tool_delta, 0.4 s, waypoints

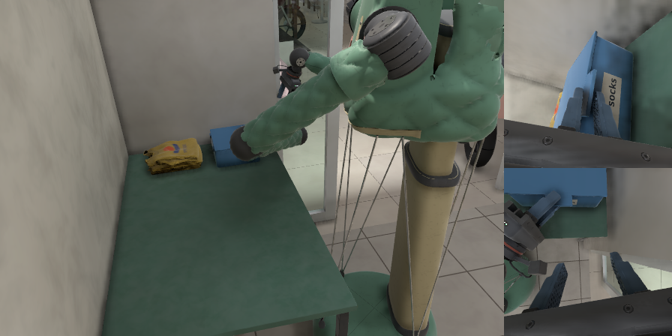R 95 701 1813, -37 92 11, -34 -24 91, 60. L -27 836 1740, -82 18 54, 25 97 5, 16. Base. Camera 923, -3 50 86, 100 7 0

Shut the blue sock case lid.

R500500500 L500500489499500499523 B500500500
